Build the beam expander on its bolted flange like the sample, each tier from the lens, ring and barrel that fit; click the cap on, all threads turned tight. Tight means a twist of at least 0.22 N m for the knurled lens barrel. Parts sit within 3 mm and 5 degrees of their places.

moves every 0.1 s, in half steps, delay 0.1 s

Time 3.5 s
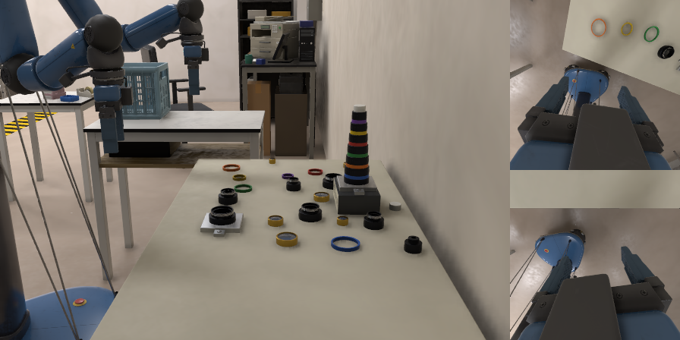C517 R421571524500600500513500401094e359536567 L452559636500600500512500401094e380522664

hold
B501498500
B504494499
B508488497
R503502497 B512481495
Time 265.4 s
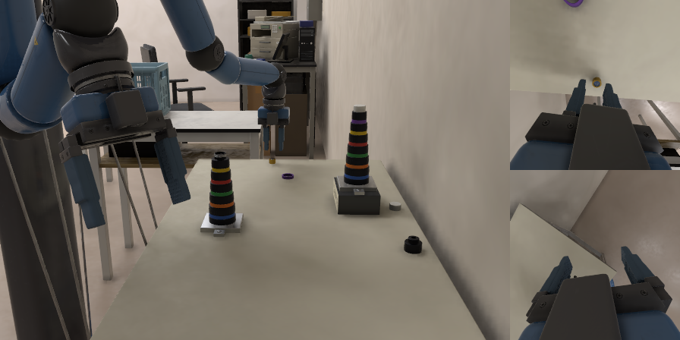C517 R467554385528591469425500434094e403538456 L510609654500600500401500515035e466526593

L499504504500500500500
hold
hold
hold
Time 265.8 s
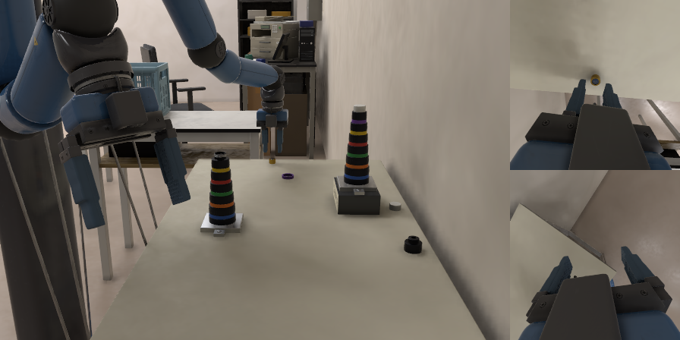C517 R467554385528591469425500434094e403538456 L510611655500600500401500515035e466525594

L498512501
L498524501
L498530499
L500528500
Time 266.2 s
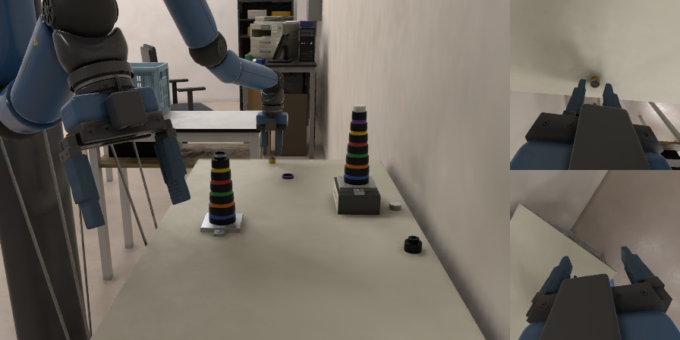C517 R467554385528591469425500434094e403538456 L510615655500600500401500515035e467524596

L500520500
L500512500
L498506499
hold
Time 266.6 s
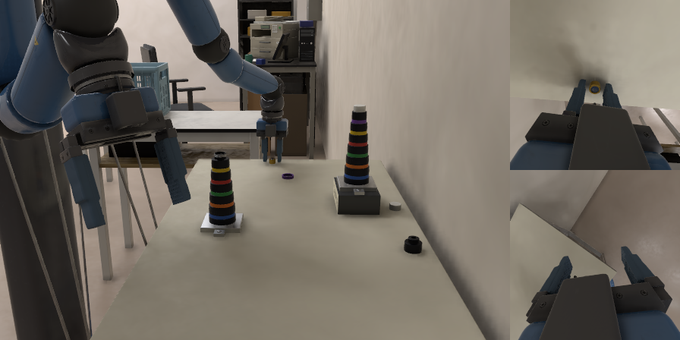C517 R467554385528591469425500434094e403538456 L510618655500600500401500515035e469522598

L500500500
L500500500500500500477
hold
hold
hold
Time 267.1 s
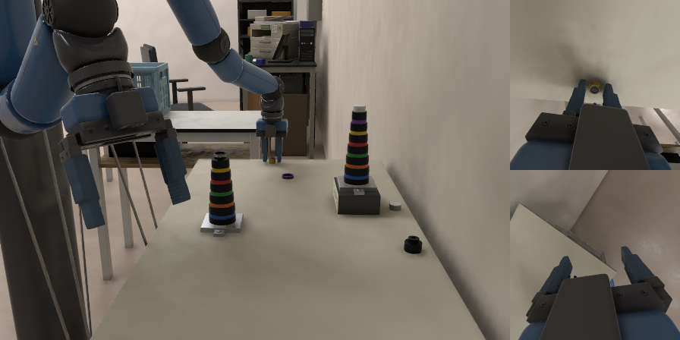C517 R467554385528591469425500434094e403538456 L510619655500600500401500515026e469522598

hold
hold
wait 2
L503484495500496500500
L506468485500492500500
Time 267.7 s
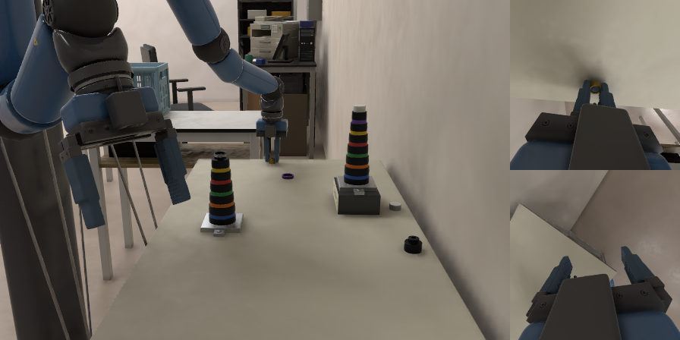C517 R467554385528591469425500434094e403538456 L510618655500600500401500515020e468523596

L510464461500488500500
L517464436500484500500
L520464416500482500500
L521464404500484500500
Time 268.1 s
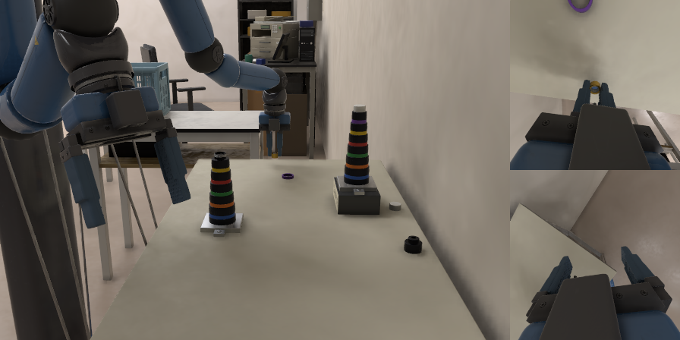C517 R467554385528591468425500434094e403538456 L513610645500600501400500504020e463531583

L518464399498484499500
L514466398498482501500
L510468397498482501500
L505466396498484499500
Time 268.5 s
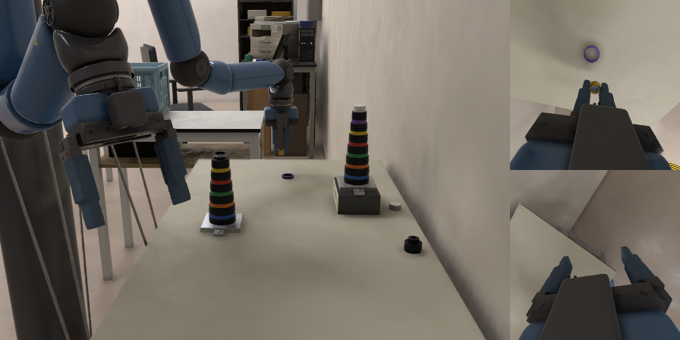C517 R467554385528591468425500434094e403538456 L516602623500600501400500491020e455536569

L498466396498484499500
L494466397498482499500
L488464398498482499500
L483464398498484501500
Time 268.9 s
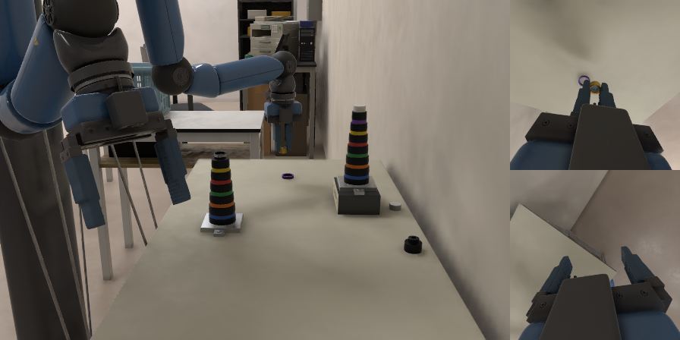C517 R467554385528591468425500434094e403538456 L515594600501600501403501478020e444538559

L479466399498484501500
L472466400498482499500
L466464402498482499500
L463464405499484502500
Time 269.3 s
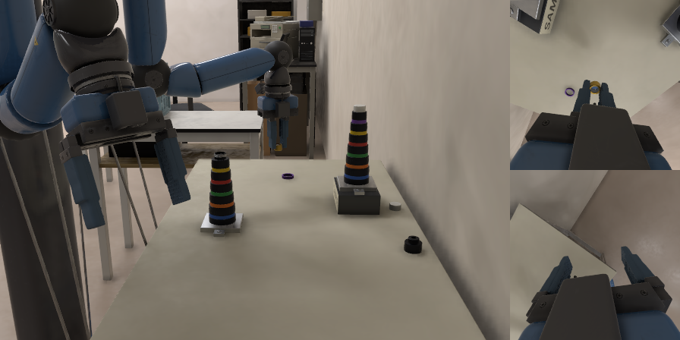C517 R467554385528591468425500434094e403538456 L509586578501600501406501465020e432537554

L456466406499484502500
L452466409498482499500
L447468412498482499500
L442470413498484501500
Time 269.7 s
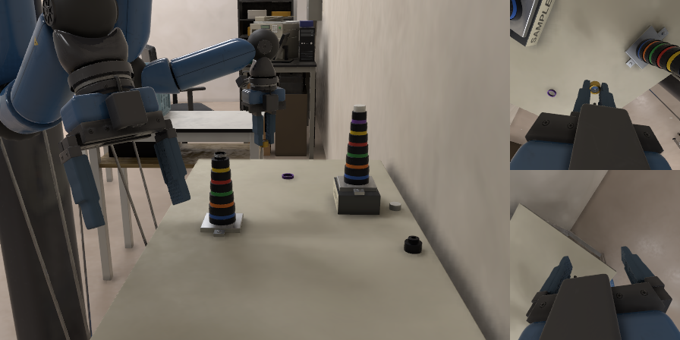C517 R467554385528591469425500434094e403538456 L499578558501600501412501453020e419535557

L437474415498484501500
L434480419498484501500
L440488429498484501500
L447496441498488501500
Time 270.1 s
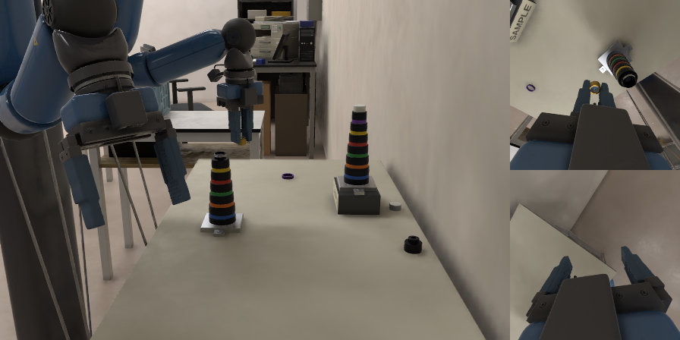C517 R466554385528591469425500434094e403538456 L485573540501600501418501443020e412533568

L460504456498492501500
L474508473
L487508486
L495504495
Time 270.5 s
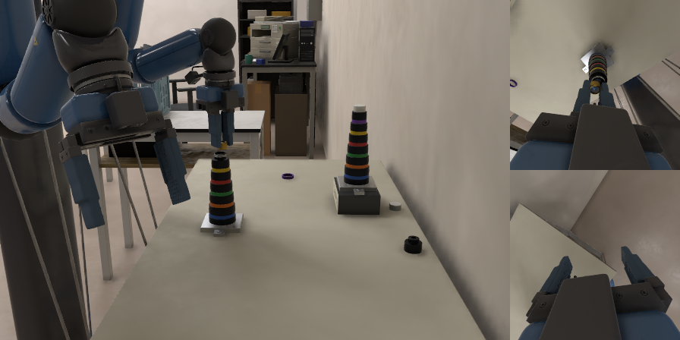C517 R467554385528591469425500434094e403538456 L478574532500600500421500439020e412531574

L499500498
hold
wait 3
L500504500
L498508499
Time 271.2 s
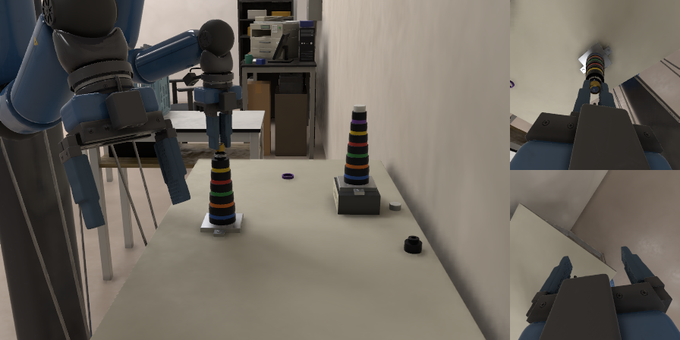C517 R467554385528591469425500434094e403538456 L477574531500600500421500439020e412531574

L498510499
L500508500
L499506502
L500508500
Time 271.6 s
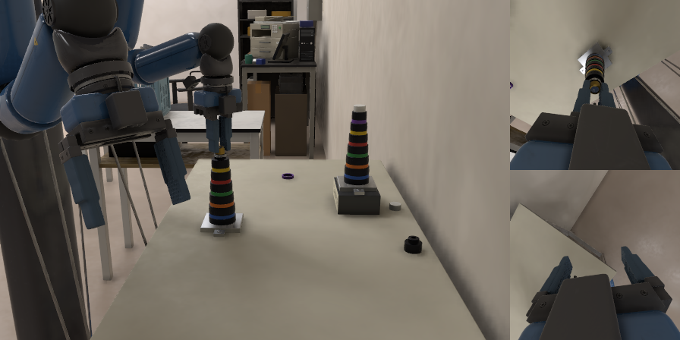C517 R467554385528591469425500434094e403538456 L477576531500600500421500439020e411531575

hold
hold
L500500500500500500510
L500500500500500500508
hold
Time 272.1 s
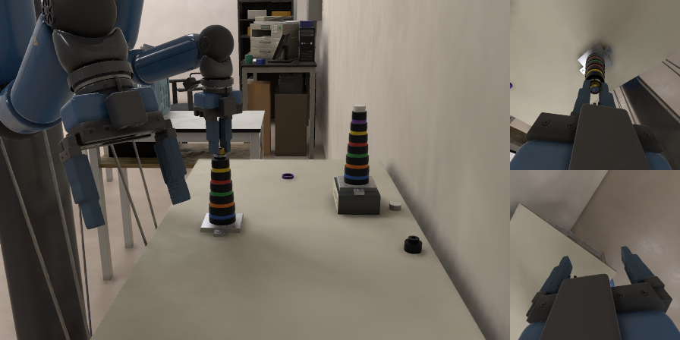C517 R467554385528591469425500434094e403538456 L477577532500600500421500439020e411531575

hold
hold
L500500500
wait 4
L503484503500496500521
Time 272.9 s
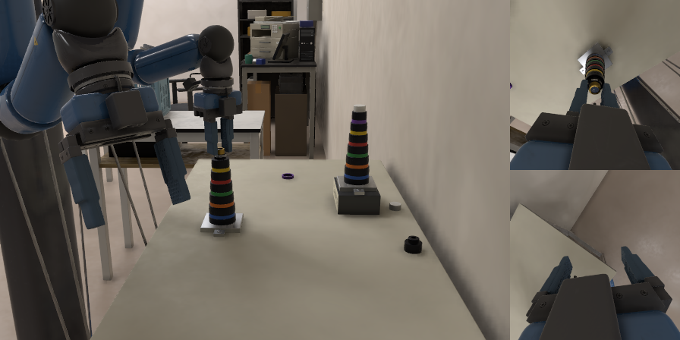C517 R467554385528591469425500434094e403538456 L477577532500600500421500439028e411531575

L510468509500490500500
L531472525500484500500
L551484542500482500500
L562500555500480500500
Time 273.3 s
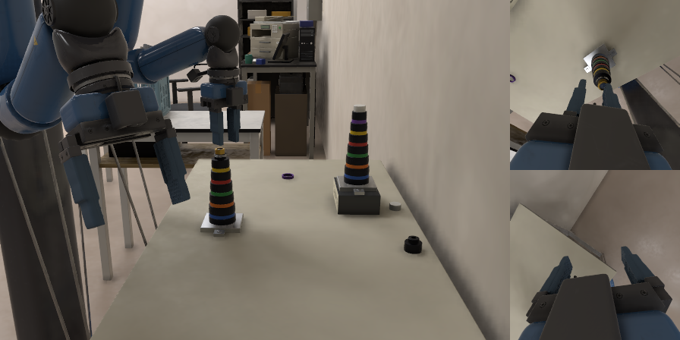C517 R466554385528591469425500434094e403538456 L484571537500600499428500431048e413533568

L566516563502480501500
L565526567502480501500
L562532570502480499500
L555538572502480499500
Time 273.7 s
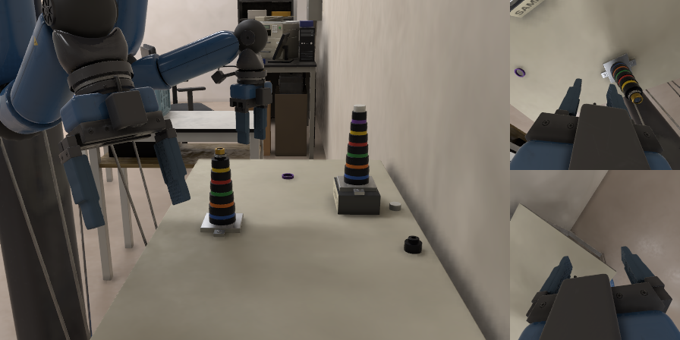C517 R467554385528591469425500434094e403538456 L498576551500600500440500420049e421536558

L551540575501478498500
L548540577500478500500
L544540578502480501500
L539540580502480499500
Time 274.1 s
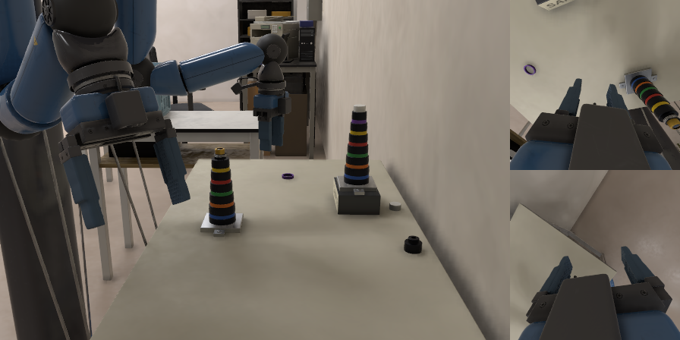C517 R466554385528591469425500434094e403538456 L509585568500600499454499411049e431537555

L534540583502480499500
L530540584502480501500
L527540586502480501500
L523538587502480499500
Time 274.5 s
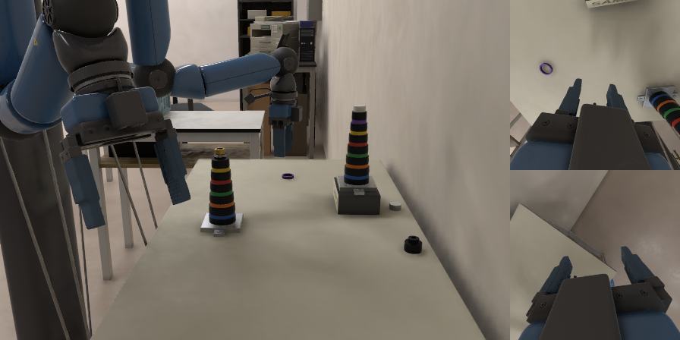C517 R467554385528591469425500434094e403538456 L516594586499600500468499405049e442538557

L517538587501480498500
L512540588500478500500
L510540587502480501500
L506538580502482499500
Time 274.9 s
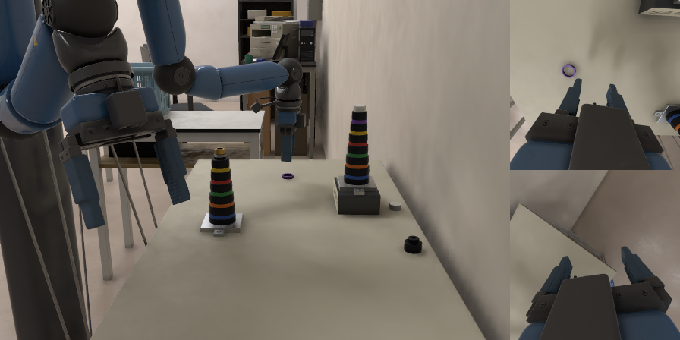C517 R467554385528591469425500434094e403538456 L520603606500600499483499401049e452536564

L503536569502484499500
L500532548
L499524529502496501500
L498514514
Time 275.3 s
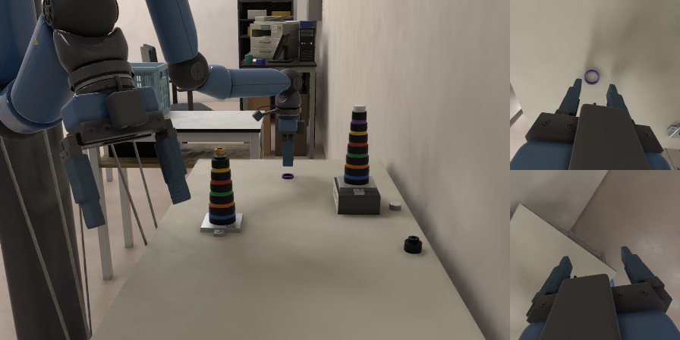C517 R467554385528591469425500434094e403538456 L520610617500600500491500400049e458535570

hold
hold
hold
hold
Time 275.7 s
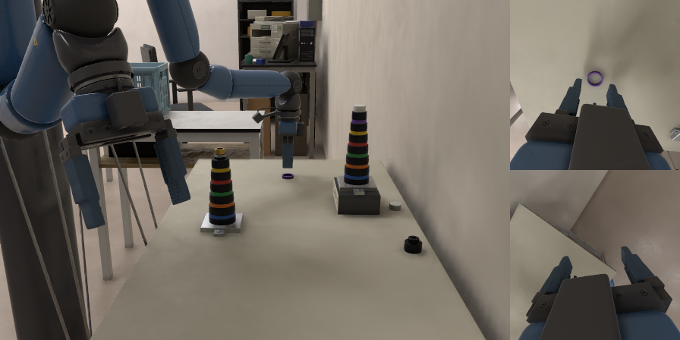C517 R467554385528591469425500434094e403538456 L520611618500600500491500400049e458535570

L500514500
L500528500
L500534500
L500532500
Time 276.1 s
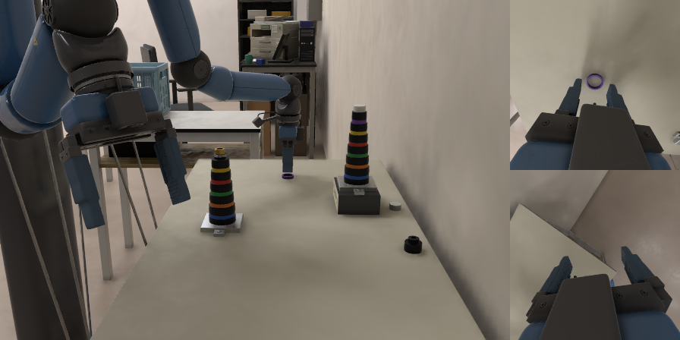C517 R467554385528591469425500434094e403538456 L520616618500600500491500400049e459534571

L500524500
L500514500
hold
L500500500
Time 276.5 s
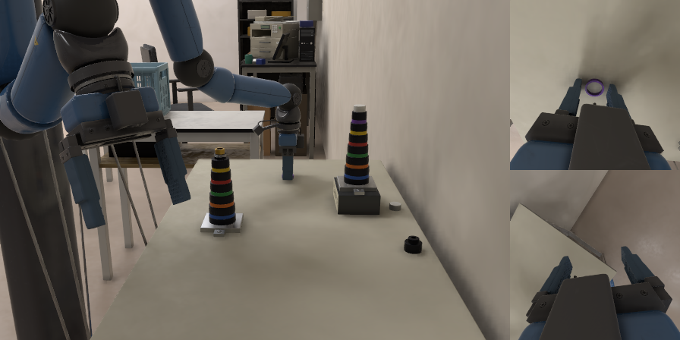C517 R467554385528591469425500434094e403538456 L520619618500600500491500400049e460534572

L500500500500500500477
hold
hold
hold
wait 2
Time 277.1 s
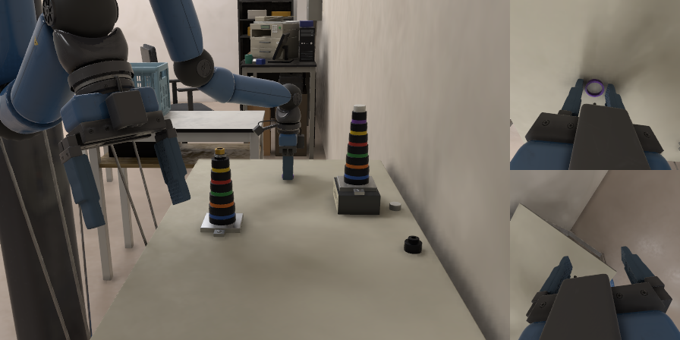C517 R467554385528591469425500434094e403538456 L520620618500600500491500400034e460534572

hold
hold
L500484494500496500490
L500468484500492500500
L499458465500486500500
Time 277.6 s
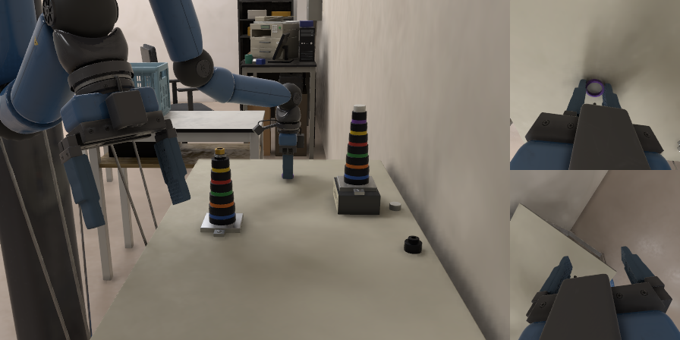C517 R467554385528591468425500434094e403538456 L520617617500600500493500400033e458535570

L498454444498480499500
L497452425498480499500
L493454416500480500500
L490456413500480500500
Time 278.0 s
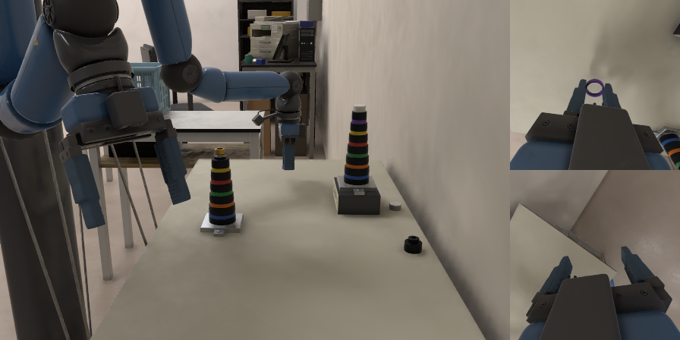C517 R467554385528591468425500434094e403538456 L519607603500600500507500400033e450537562

L486456412498480499500
L482456412498478501500
L477456413498478501500
L474454417498480499500
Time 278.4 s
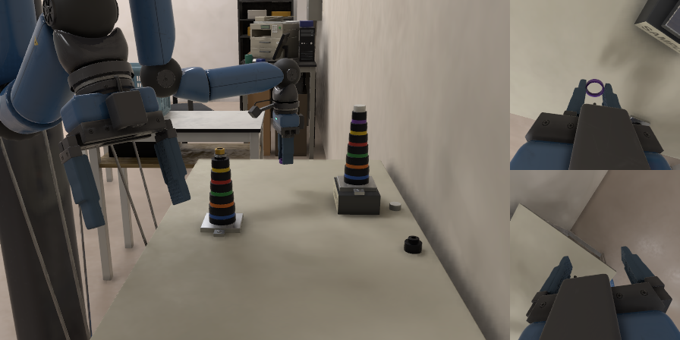C517 R467554385528591468425500434094e403538456 L516597584500600501523501403033e439538556

L470454418498480499500
L464454418498480501500
L459456419498480501500
L456456422500478500500
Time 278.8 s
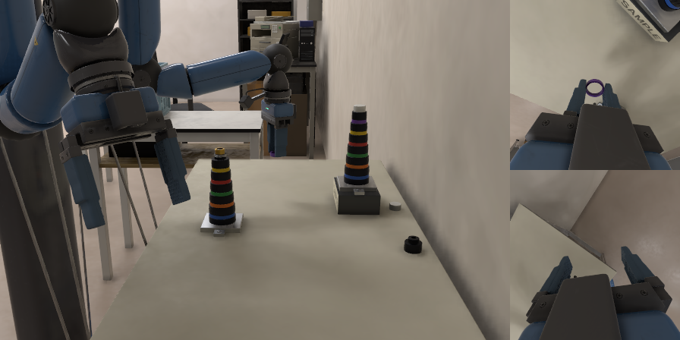C517 R467554385528591468425500434094e403538456 L508586566500600500538500408033e428537555

L453454426500478500500
L448456429498480501500
L444458430498480501500
L440464430498480501500
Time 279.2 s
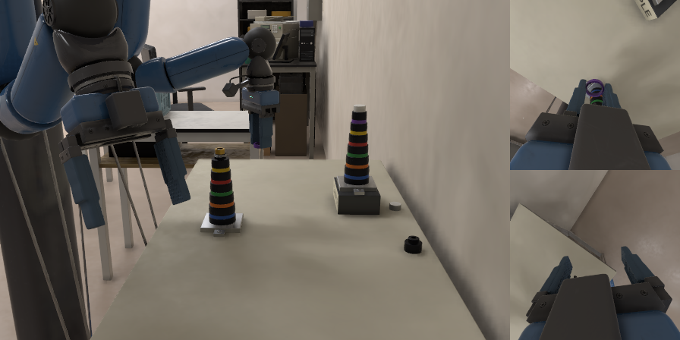C517 R467554385528591469425500434094e403538456 L497577550501600501552500415033e418535559

L435472433498480501500
L437484440498482501500
L443494448498484499500
L456504462
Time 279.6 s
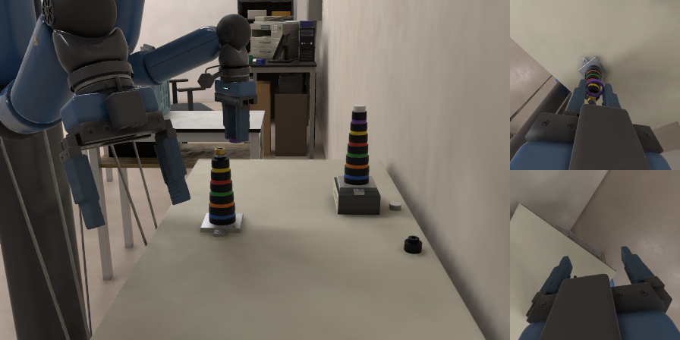C517 R466554385528591469425500434094e403538456 L483571536500600500564500423033e413532570

L471508476499496502500
L485506488
hold
hold
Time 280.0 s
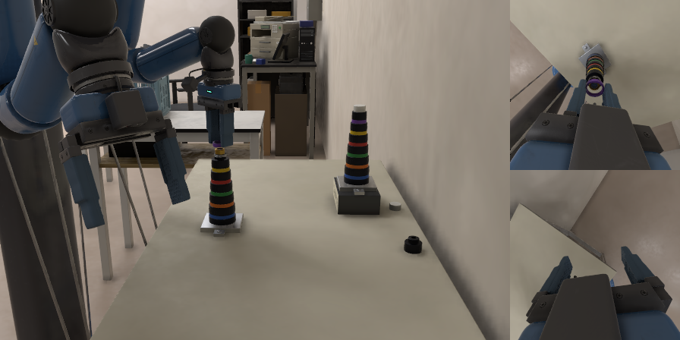C517 R467554385528591469425500434094e403538456 L477572532500600500567500425033e412532574

hold
hold
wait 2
L499518498
L499534498
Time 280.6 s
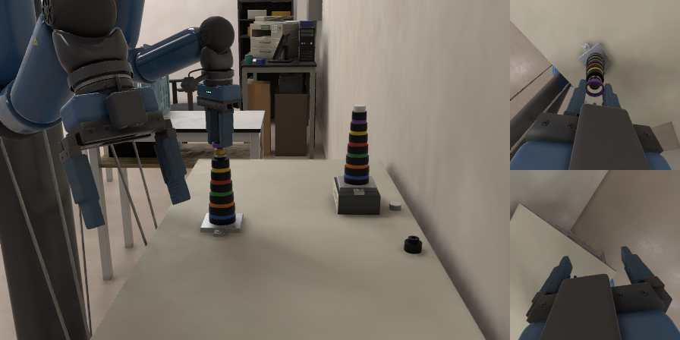C517 R467554385528591469425500434094e403538456 L478573532500600500567500425033e412532574

L500530500
L500518500
L500512500
L500508500
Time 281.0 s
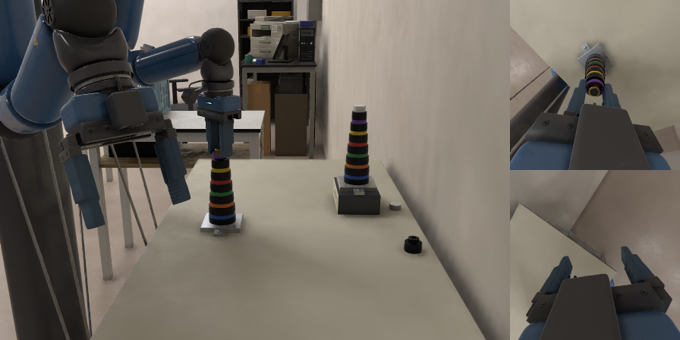C517 R467554385528591469425500434094e403538456 L477579531500600501567500425033e411531575

hold
hold
L500502500500500500510
L500502500500500500509
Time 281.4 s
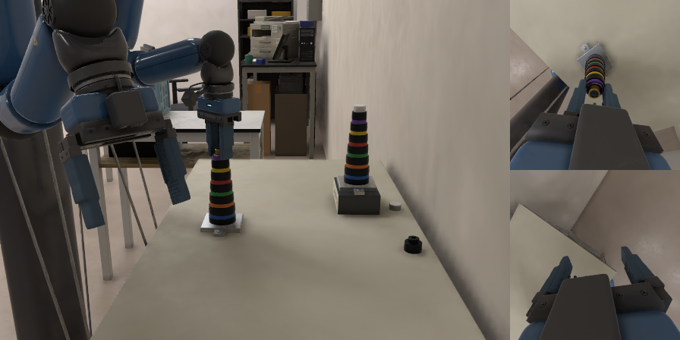C517 R467554385528591469425500434094e403538456 L477579531500600500567500425033e411531575

hold
hold
hold
hold
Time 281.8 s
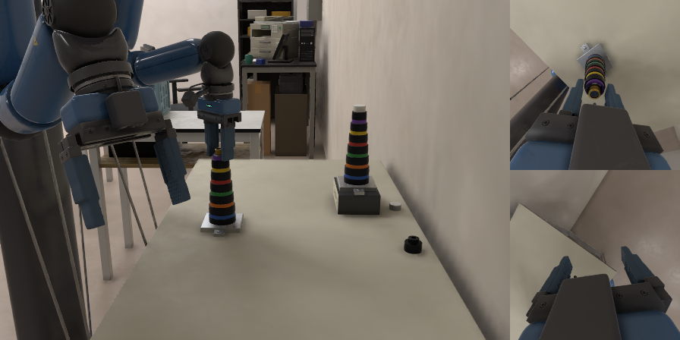C517 R467554385528591469425500434094e403538456 L477580531500600500567500425042e411531575

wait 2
L500482500500504500507
L503466503500508500500
L529472516500512500500
L560488530500516500500
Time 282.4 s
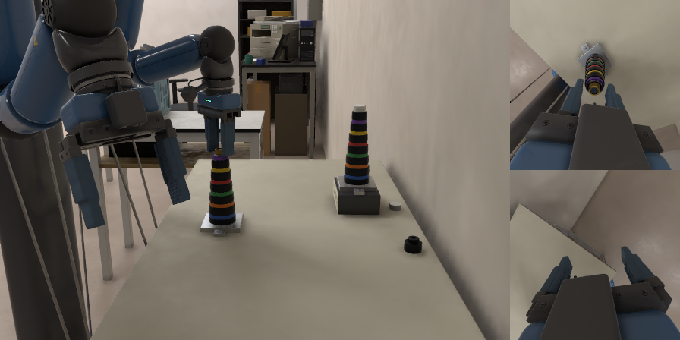C517 R466554385528591469425500434094e403538456 L479575532500600500563500423049e412532572

L581496538500518500500
L591496540500518500500
L596496537500518500500
L599496532502520501500
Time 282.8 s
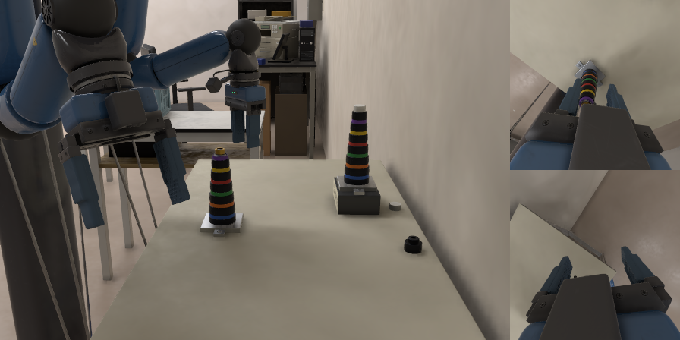C517 R466554385528591469425500434094e403538456 L497574540500600499552499415049e425536560

L601496524502520499500
L601496516501518498500
L602496506501518498500
L602496496502518499500
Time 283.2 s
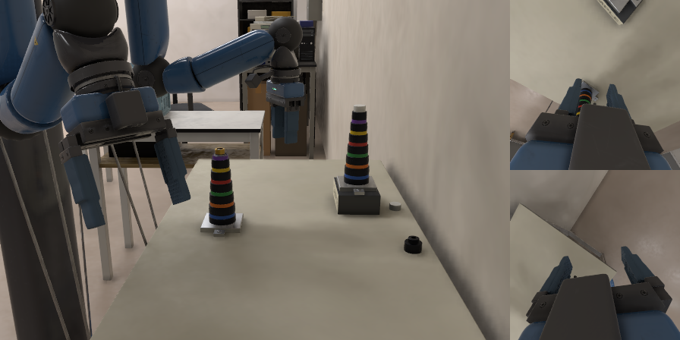C517 R467554385528591469425500434094e403538456 L519573544500600499539499408049e446537555

L601496485502518501500
L600496472500518500500
L595496461499516498500
L587494451501516498500
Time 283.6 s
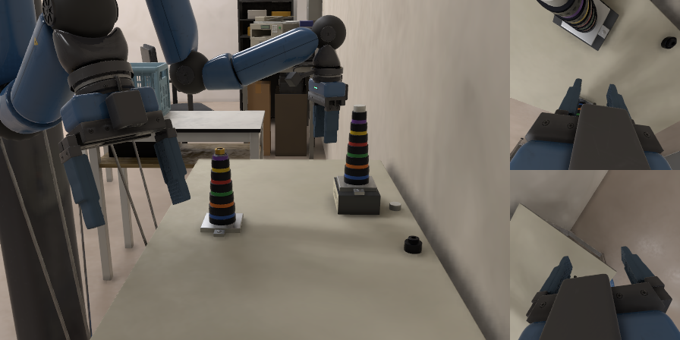C517 R467554385528591469425500434094e403538456 L542573540499600500526500403049e468533551

L582494441501518498500
L576496431499518498500
L570496423498518499500
L562496419500518500500
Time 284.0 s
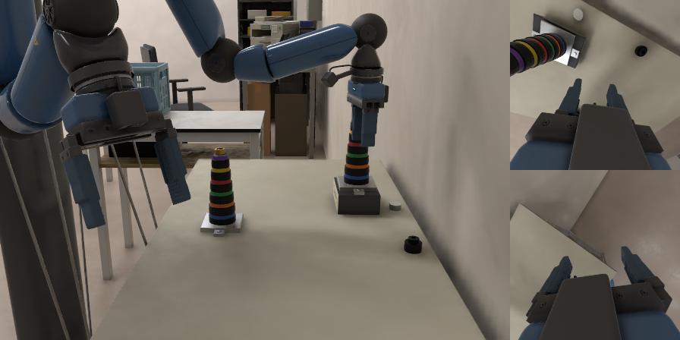C517 R467554385528591468425500434094e403538456 L560572526500600500513500401049e485524544

L558496414501518498500
L552496412499518498500
L542496418498516499500
L533498430498512499500
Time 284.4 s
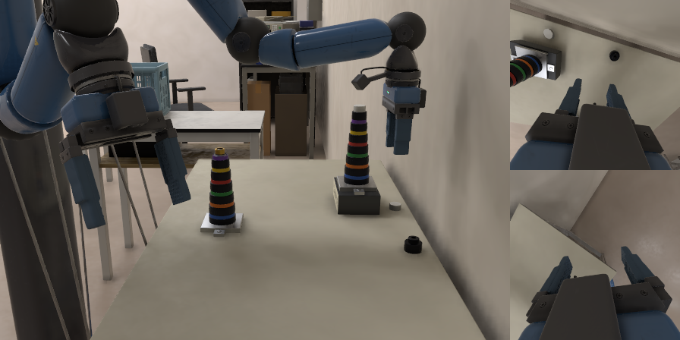C517 R467554385528591468425500434094e403538456 L572571507500600500499500400049e499512533

L524498446499508498500
L514498462
L507498481
L502500494500500500500
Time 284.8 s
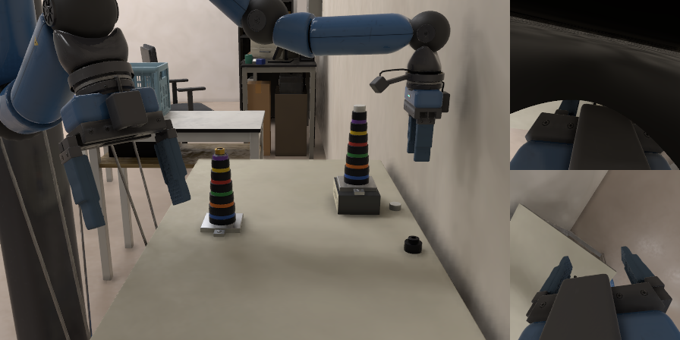C517 R467554385528591469425500434094e403538456 L577571496500600500494500400049e504505528

hold
hold
R500500500
R500506500e500508500 L500506500e500508500
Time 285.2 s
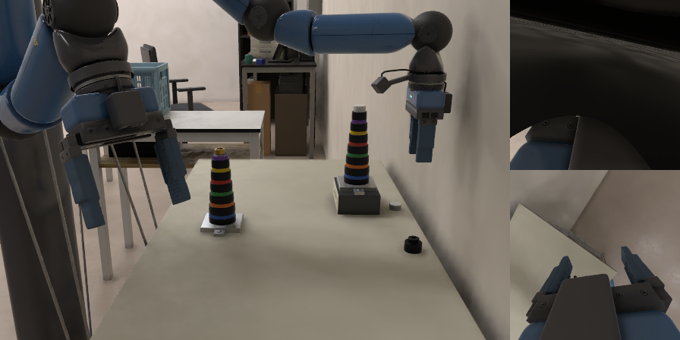C517 R467554385528591469425500434094e403538456 L577571496500600500494500400049e504505528

R500518500e500518500 L500518500e500520500
R500530500e500532500 L500530500e500532500
R500540500e499538502 L500540500e500540500
R500550500e497540503 L500548500e500540500
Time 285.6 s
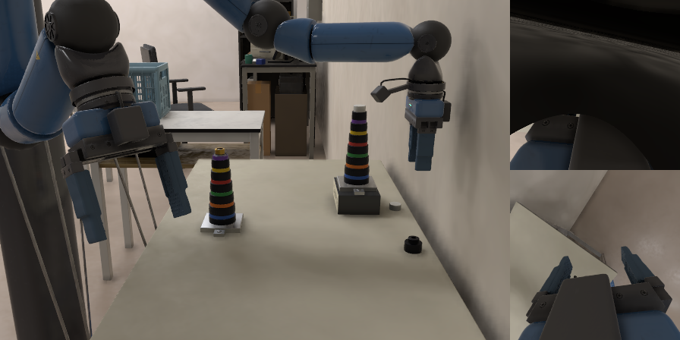C517 R467560385528591469425500434094e403544456 L577578496500600500494500400049e504511528

R500548500e497540503 L500548500e500540500
R500544500e498540501 L500544500e500540500
R498540501e499540502 L500540500e500540500
R498540501e500540500 L500540500e500540500
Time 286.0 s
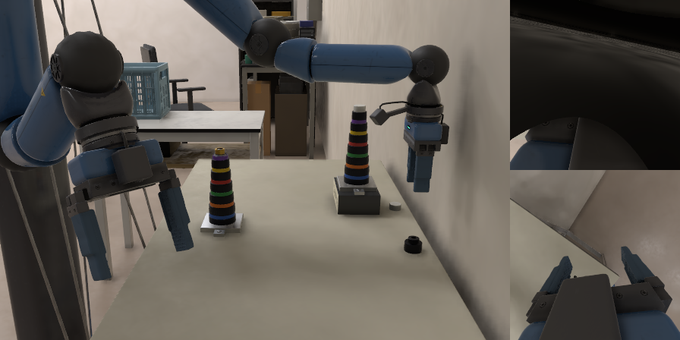C517 R467571385528591469425500434094e403553457 L577588496500600500494500400049e504520528

R500540500e500540500 L500540500e500542500
R500538500e501540498 L500538500e500542500
R500538500e501540498 L500538500e498542499
R500538500e500540500 L500540500e500542500
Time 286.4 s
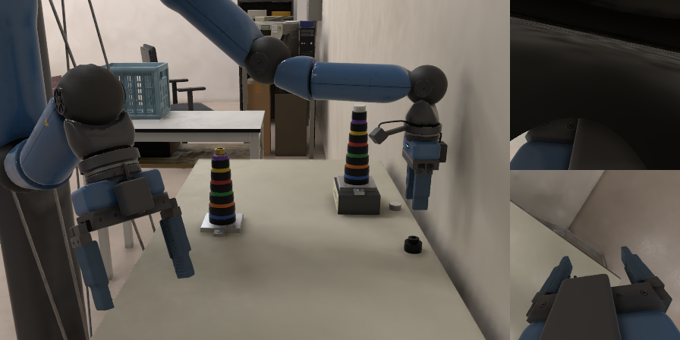C517 R467580385528591469425500434094e403562457 L577597496500600500494500400049e504529528

R500540500e500540500 L500540500e500542500
R500540500e500540500 L500538500e500542500
R500540500e500540500 L500538500e500542500
R500534500e502540499 L498536499e498542501
